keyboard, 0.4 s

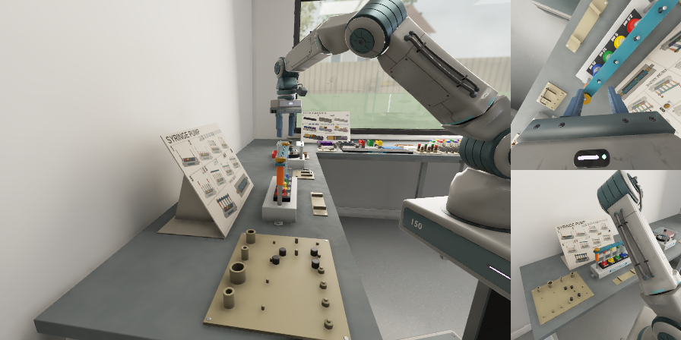R 110 107 903, 0 100 -1, -83 0 -56, 45. Camera 338, 0 26 96, 100 1 0

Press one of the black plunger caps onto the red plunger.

> a11 s91 q20 x11
